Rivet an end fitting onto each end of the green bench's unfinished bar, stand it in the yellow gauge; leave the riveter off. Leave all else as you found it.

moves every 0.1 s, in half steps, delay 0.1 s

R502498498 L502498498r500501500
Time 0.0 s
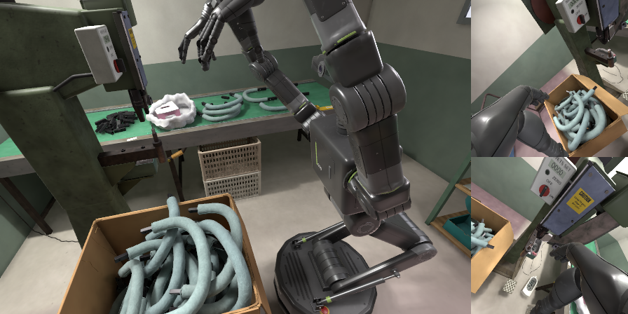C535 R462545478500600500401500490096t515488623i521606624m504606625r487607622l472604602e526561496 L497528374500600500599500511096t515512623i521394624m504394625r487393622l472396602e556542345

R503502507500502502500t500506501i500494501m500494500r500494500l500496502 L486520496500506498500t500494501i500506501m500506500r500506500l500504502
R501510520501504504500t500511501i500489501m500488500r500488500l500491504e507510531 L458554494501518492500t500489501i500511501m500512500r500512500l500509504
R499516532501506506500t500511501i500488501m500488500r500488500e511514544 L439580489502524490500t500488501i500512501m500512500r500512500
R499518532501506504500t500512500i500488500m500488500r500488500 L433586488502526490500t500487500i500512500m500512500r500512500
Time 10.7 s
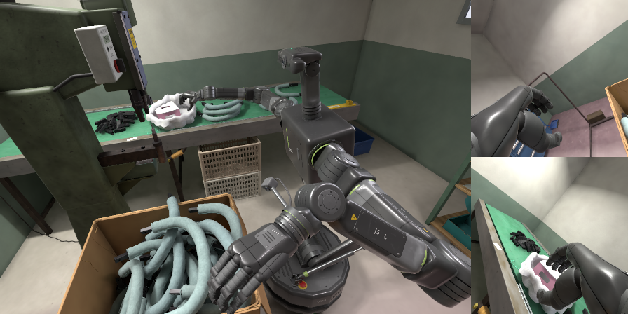C535 R407632586450582529429442541047t515516624i521577625m504578625r488578622l472581609e522619581 L488606301453582467567558547047t515484624i521422625m504422625r488422622l473419609e593620315

B532438516
B533437516
B534436516
B534435516
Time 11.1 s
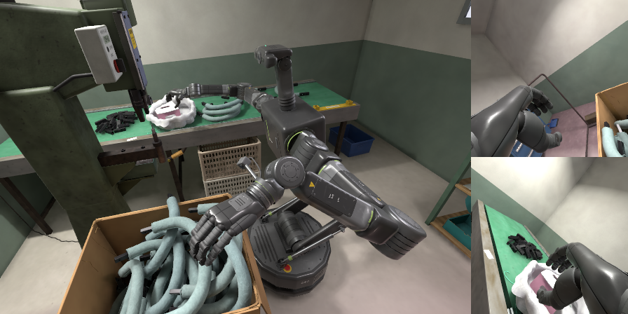C535 R382632602449582526427442538047t515516624i521577625m504578625r488578622l472581609e497619603 L476606321454582465565558550047t515484624i521422625m504422625r488422622l473419609e580620341

B533435516
B532437516
B532439516
B532440516
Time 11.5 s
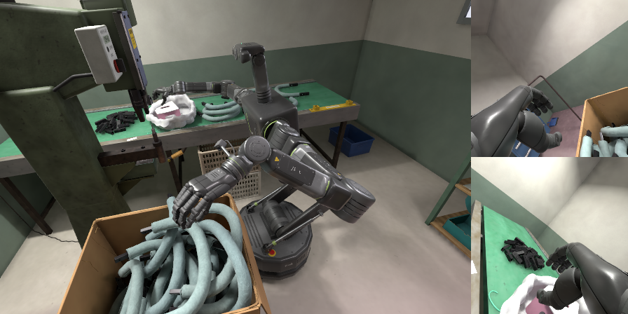C535 R351632619448582523425443534047t515516624i521577625m504578625r488578622l472581609e470619623 L461605344456582462562558553047t515484624i521422625m504422625r488422622l473419609e566620366

B531442515
B529444514
B527447513
B525452512
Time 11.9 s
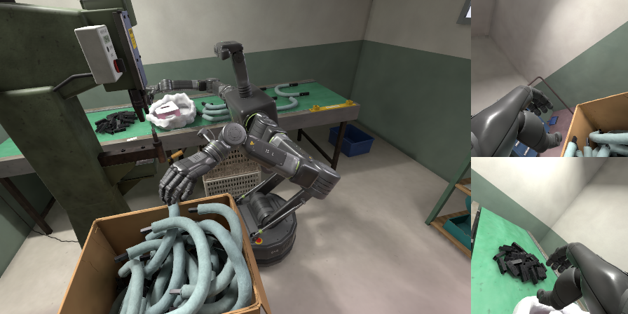C535 R330632629447582521424443531047t515516624i521577625m504578625r488578622l472581609e445619641 L450606359458582461560558556047t515484624i521422625m504422625r488422622l473419609e552620388

B522456511
B520460510
B518465509
B515470508
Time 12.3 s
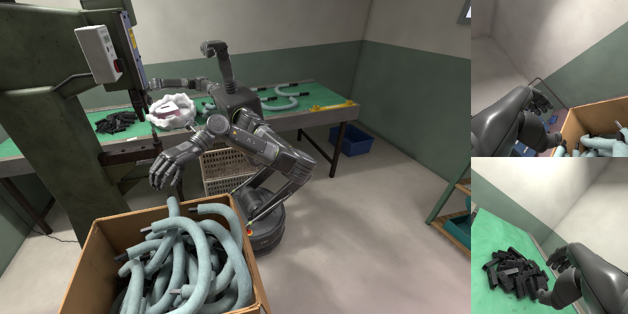C535 R311632638446582520423443528047t515516624i521577625m504578625r488578622l472581609e427619652 L440606372459582459558558558047t515484624i521422625m504422625r488422622l473419609e542620403

B512476506
B510481504
B507487503
B503494502
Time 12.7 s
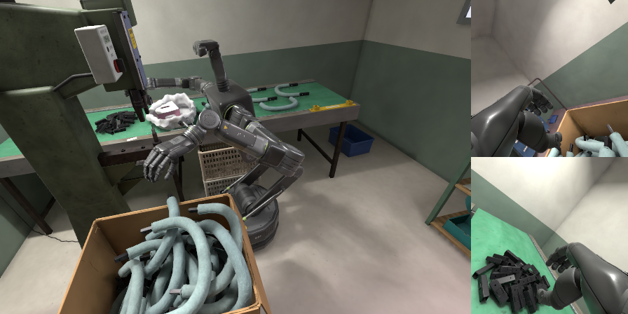C535 R301632642446582519423443527047t515516624i521577625m504578625r488578622l472581609e418619658 L435606378460582459557558559047t515484624i521422625m504422625r488422622l473419609e537620410

hold
hold
hold
hold
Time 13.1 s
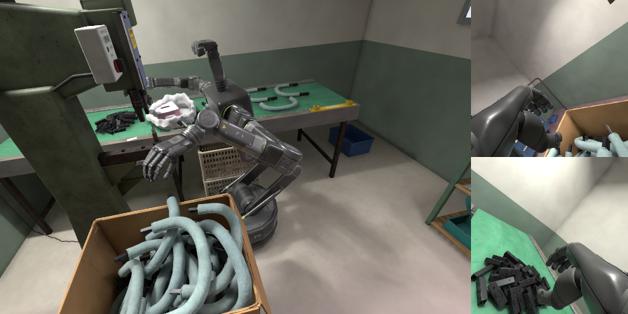C535 R300632642446582519423442527047t515516624i521577625m504578625r488578622l472581609e418619658 L435606378460582459557557559047t515484624i521422625m504422625r488422622l473419609e537620410

hold
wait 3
Rt500499500i500502500m500499500
Rt500493501i499509501m500491497r500494498l500498500
Rt500483501i497518501m501475480r501477488l503483497
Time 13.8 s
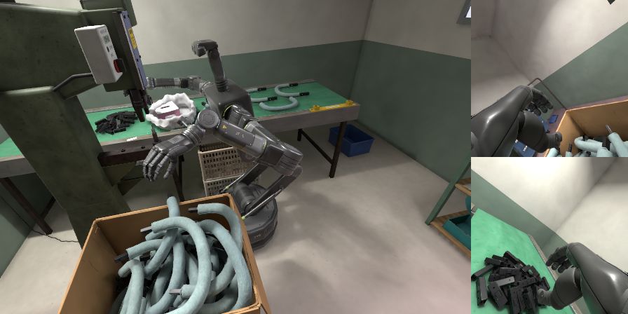C535 R300632642446582519423443527047t515515624i521579626m504577625r488578622l472581609e418619658 L435606379460582459557558559047t515484624i521422625m504422625r488422622l473419609e537620410

Rt500477499i495521499m502468460r502466468l506465483
Rt500479498i495518497m501479461r502471454l506462462
Rm501491474r501485462l503477459
Rm501499488r501496481l501494472
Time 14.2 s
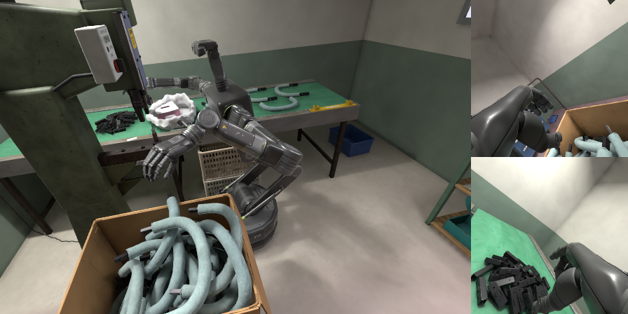C535 R300632642446582519423443527070t515489623i515605624m506544581r490540575l479538574e418619658 L435606379460582459557558559047t515484624i521422625m504422625r488422622l473419609e537620410

Rm500499494r500500495l500501487
Rm500500496r500500498
R500506500m500500498r500501496l500501497 L500506500
R498522500500500498500r500500498e496524499 L498522498e509496505
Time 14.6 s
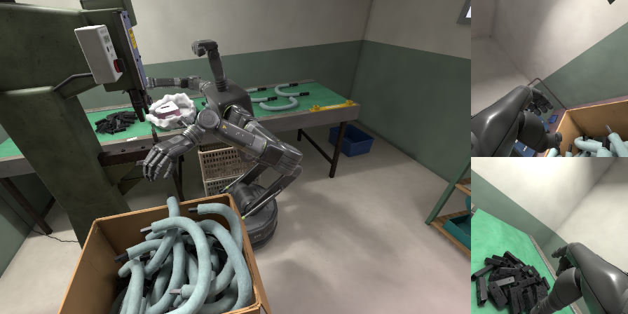C535 R300632642446582519423442527072t515488623i515605624m506543575r490540569l478539561e418619658 L435606379460582459557558559047t515484624i521422625m504422625r488422622l473419609e537620410

R498542500r500500498e494544499 L496542497500500498500e517498511
R496558497r500500499e496550501 L494556499e518500515
R498550500e500538502 L496548499e517504519
R500542500e501530504 L500542500e515506521
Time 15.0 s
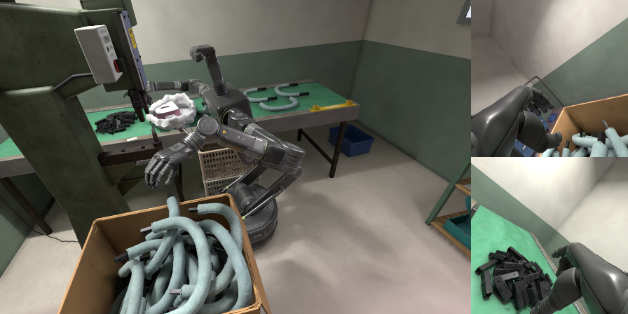C535 R300643642447582519422443527072t515488623i515605624m506543574r490540567l478540560e417627658 L434616378461582459557557559047t515484624i521422625m504422625r488422622l473419609e541620413

R504534501e501524504 L506536501e514506524
R504518501e504514503 L506522501500500502500e512504526
R506498501500500502500e506500503 L508502501e512488524
Le510484514
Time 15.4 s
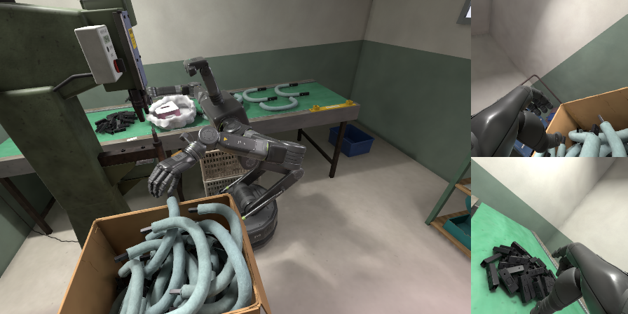C535 R300649642446582519422443527072t515488623i515605624m506543574r490540567l478540560e418630659 L434621379461582459557557559047t515484624i521422625m504422625r488422622l473419609e543620418

hold
R502502500
hold
Rt500503501
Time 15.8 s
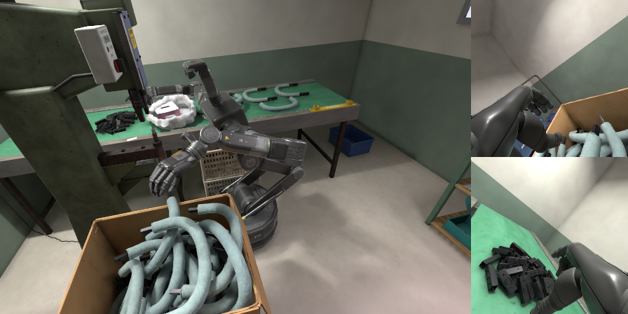C535 R300647642446582519423443527072t515488623i515605624m506543574r490540567l478540560e418630659 L435621379460582459557557559047t515484624i521422625m504422625r488422622l473419609e544619419

R484510498500508500500t500511502i500495502 L500500500
R460528494498522498500t500516501i500489501
R443546489495532493500i500489501
R435552486495536493500t500509499i500488500
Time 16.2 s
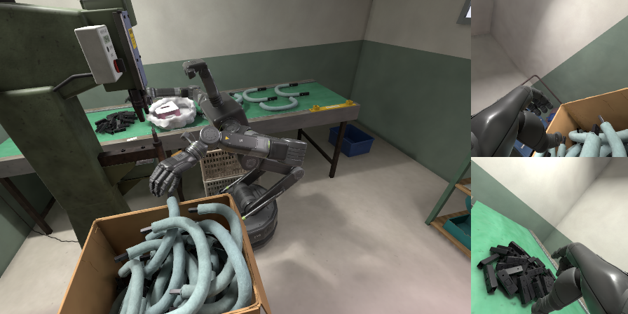C535 R294653642450583524425445538051t515503625i515595625m506543574r490540567l478540560e407647651 L435621379460582459557557559047t515484624i521422625m504422625r488422622l473419609e544619419

R436552484497536493500t500510500i500488500
R440554485497536495500t500514500i500487500
R440558485497536495500t500507500i500488500
R439560487497534495500t500504500i500495500
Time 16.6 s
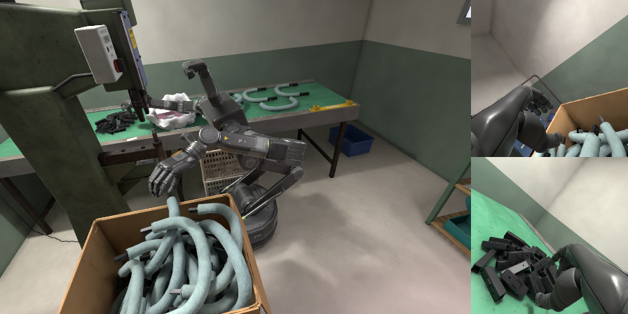C535 R282663640460586531434449555033t515514624i515581625m506543574r490540567l478540560e389658631 L435621379460582459557557559047t515484624i521422625m504422625r488422622l473419609e544619419

R455544489498526498500t500502500i500495500
R481518495
R498502502t500499500i500499500
Rt500509499i501490499m500500499r500500498l501500498
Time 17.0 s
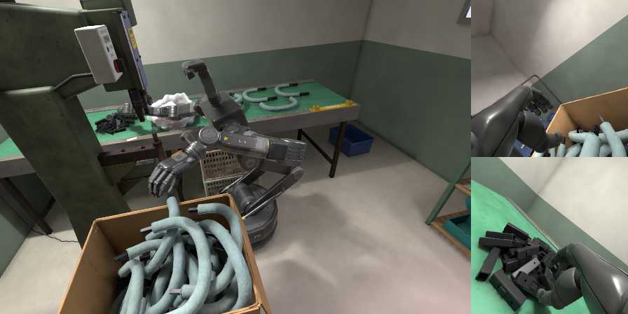C535 R275671638466587535441452565028t515517624i515576625m506543574r490540567l478540560e382659621 L434621378460582459557557559047t515484624i521422625m504422625r488422622l473419609e544619419

Rt500502500i500499500m500500501r500500499l501500500
Rt500507499i500494499m500500499l500500499
Rt500497500i500504500m500500501r500500501l500499501
Re499490506
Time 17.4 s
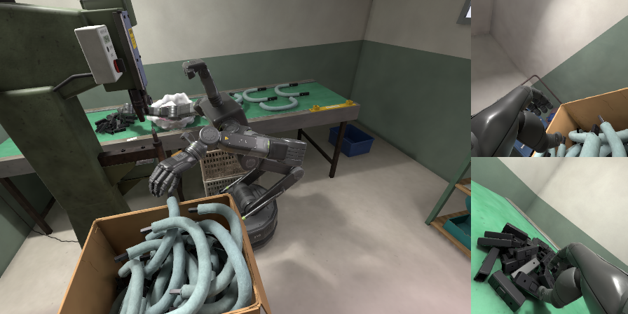C535 R275671638466587535441451565020t515522624i515571625m506543574r490540566l478539559e382659621 L435621379460582459557557559047t515484624i521422625m504422625r488422622l473419609e544619419

R502496500i500504501e500478514
Re499468520
Re499466520
Re499468518
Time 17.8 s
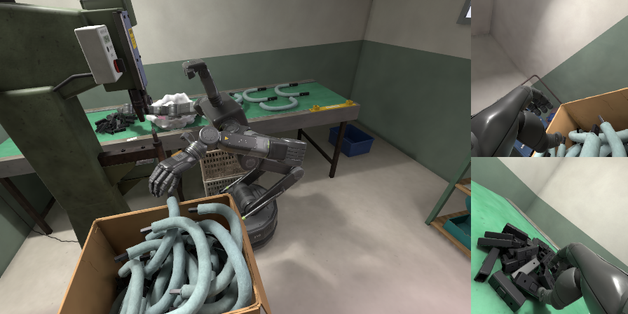C535 R275671638466587535441451565026t515519624i515575626m506543575r490540566l479539560e382653625 L435621379460582459557557559047t515484624i521422625m504422625r488422622l473419609e544619419

Re500468514
Re498468512
Re498468510
R502498500e499468508
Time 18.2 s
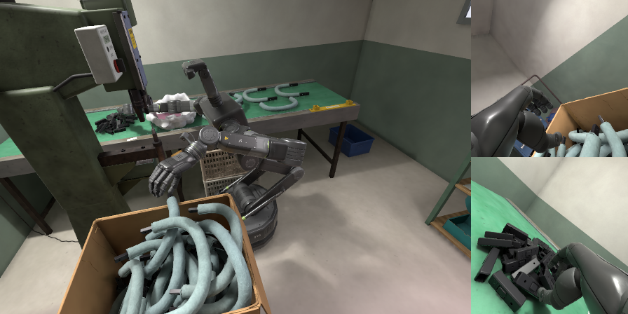C535 R275671638466587536441451565026t515518624i515575626m506543575r490540566l479539560e382647627 L435621379460582459557557559047t515484624i521422625m504422625r488422622l473419609e544619419

Re497468506
Re499468506
Re497470504
Re498468502
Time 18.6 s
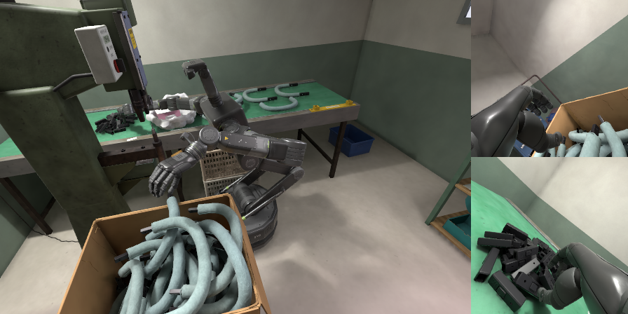C535 R275671638466587535441451565026t515518624i515575626m506543575r490540566l479539560e382640629 L435621379460582459557557559047t515484624i521422625m504422625r488422622l473419609e544619419

Re498468500
hold
hold
hold
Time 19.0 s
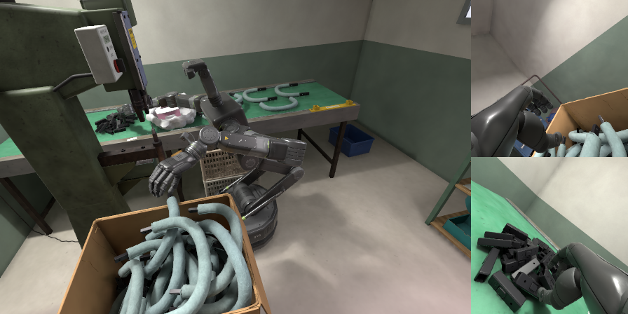C535 R275670638466587535441451565026t515518624i515575626m506543575r490540566l479539560e382636629 L435621379460582459557557559047t515484624i521422625m504422625r488422622l473419609e544618419

hold
hold
R494532511493498495500
R487566520485496490500e492514485
R487570520489496492500
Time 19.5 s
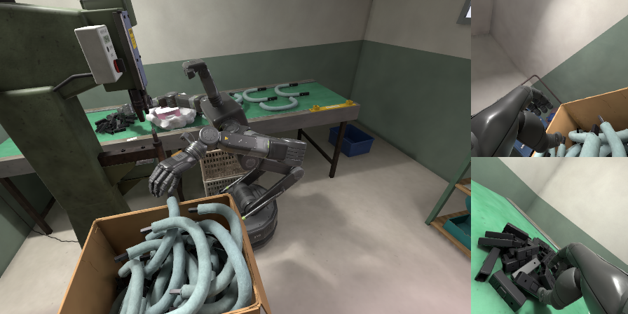C535 R274675639468589532440455566026t515518624i515575626m506543575r490540566l479539560e381638627 L435621379460582459557557559047t515484624i521422625m504422625r488422622l473419609e544619419

R490546513
R495530509
R495522507
R497514504
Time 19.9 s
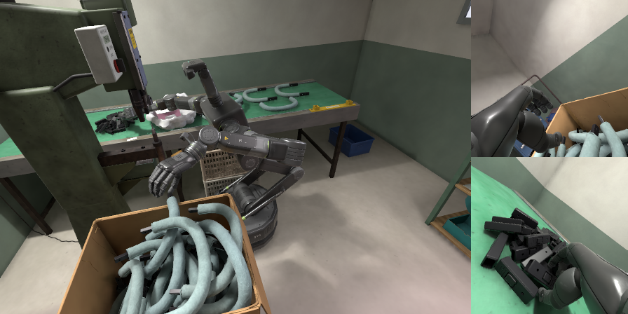C535 R272685642470591529438458566026t515518624i515575626m506543575r490540566l479539560e380641625 L435621379460582459557557559047t515484624i521422625m504422625r488422622l473419609e544619419

R500504502
hold
Rt500504501i500494500
hold
Rt500505500i500494499
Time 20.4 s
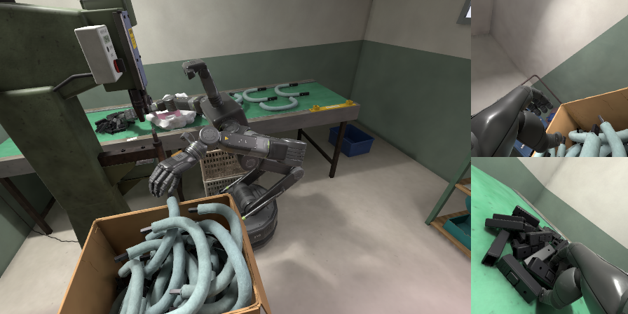C535 R272687642470591529438458566021t515521625i515571626m506543575r490540566l479539560e380641624 L435621379460582459557557559047t515484624i521422625m504422625r488422622l473419609e544619419

Rt500506500i500494500
Rt500505500i500499500
Rt500505500
Rt500505500
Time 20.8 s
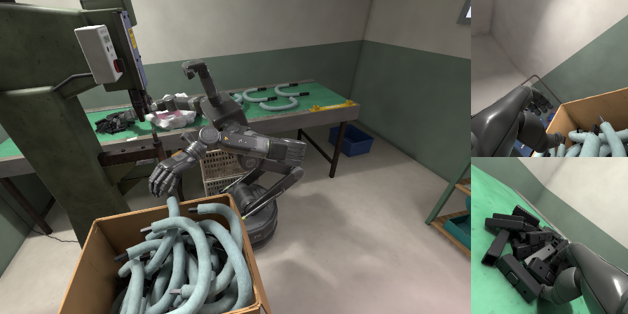C535 R272687642470591529438458566014t515526625i516568626m506543575r490540566l479539560e380641624 L435621379460582459557557559047t515484624i521422625m504422625r488422622l473419609e544619419

Rt500507498i500491498m500500499r500500499l500501499
Rt501513496i502483496m500500497r500500497l501500497
Rt502518494i503477493l501500497
Rt502519494i503480494m500500497r500500497l501500497
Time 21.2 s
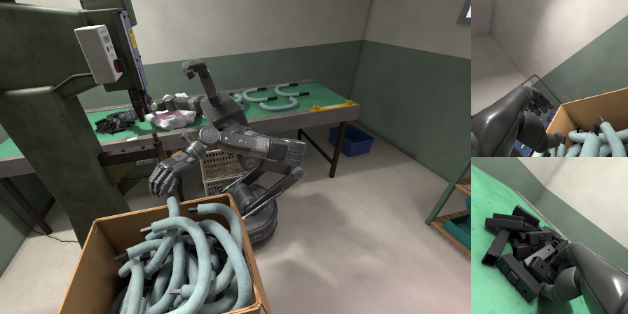C535 R272687642470591529438458566011t515528624i516566625m506543573r490540564l479539558e380641624 L435621379460582459557557559047t515484624i521422625m504422625r488422622l473419609e544619419

Rt502520494m500500497r500500497l501500497
Rm500500497r500500497
Rm500500497r500500497l500500498
Rm500500497r500500497l500500498
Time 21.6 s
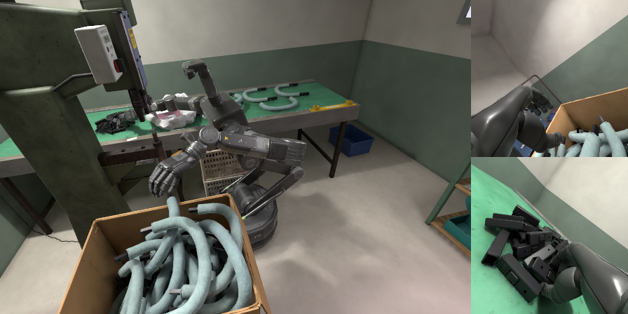C535 R272687642470591529438458566011t515529624i516566625m506544569r490539561l479539554e380641624 L435621379460582459557557559047t515484624i521422625m504422625r488422622l473419609e544619419

R502494500
R505474497m500500497r500501498l500501498
R509450493
R515428492
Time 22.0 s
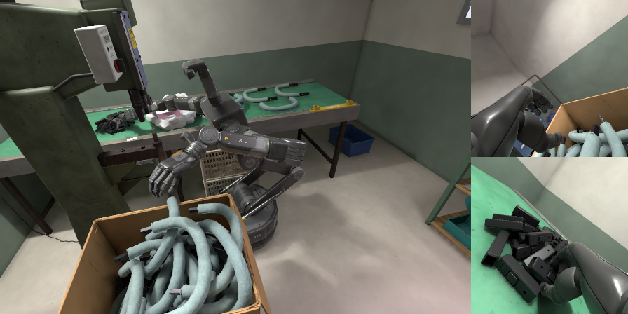C535 R272682641469591529438458566011t515529624i516566625m506544565r490540558l479540552e380640626 L434621379460582459557557559047t515484624i521422625m504422625r488422622l473419609e544619419

R519416493m500501498r500501499l500501499
R521400495e516460525
R525392494e517456523
R535392495498498500500m500501499r499501499l500501499
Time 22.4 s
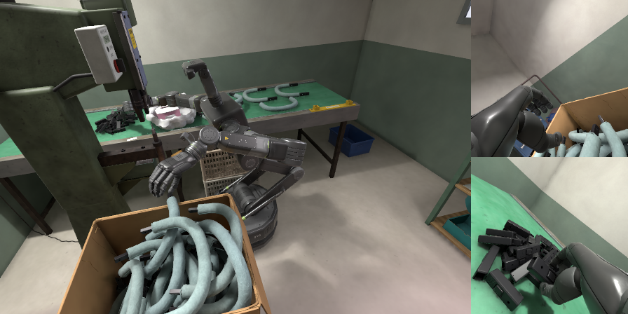C535 R276666640469591529438458566011t515529624i516566625m506544563r490541557l478541551e384632631 L435621379460582459557557559047t515484624i521422625m504422625r488422622l473419609e544619419

R546404493498494498500
R562436489501476496500
R579464486501458492500r500502499
R593484486499448492500
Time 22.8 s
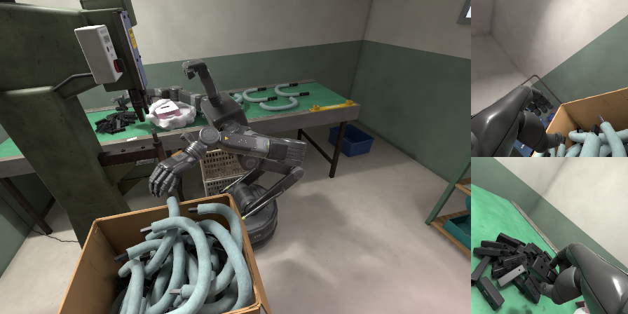C535 R286650638468591525430459559012t515529624i516566625m506545563r490542556l478542551e394629643 L435621378460582459557557559047t515484624i521422625m504422625r488422622l473419609e544619419

R600492483498444490500
R600498481498444490500
R598500479500444490500
R600500479500444490500
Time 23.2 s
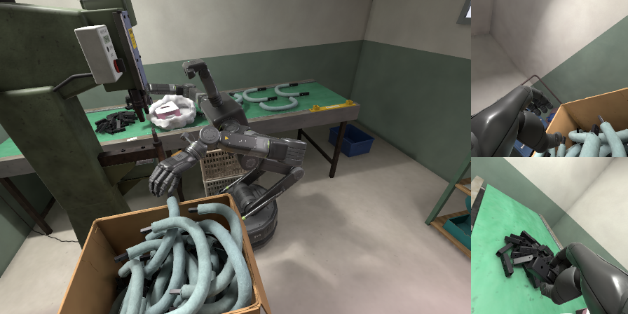C535 R308648633467594511409465524012t515529624i516566625m506545563r490543556l478542550e415632657 L435621379460582459557557559047t515484624i521422625m504422625r488422622l473419609e544619419

R598498481498444490500
R598498481498444490500e581520529
R596498480497444491500e574522519
R596498478498444490500e567522514
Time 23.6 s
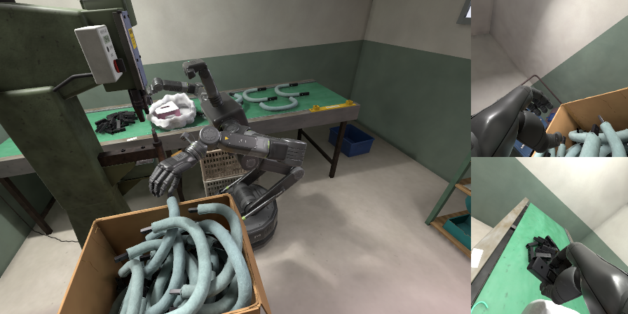C535 R328648629471596499405471487012t515529624i516566625m506545563r490543556l478542550e432635663 L435621379460582459557557559047t515484624i521422625m504422625r488422622l473419609e544619419

R596498480498444490500e563522512
R596500480498444490500
R596500480500444490500
R596504482501444492500
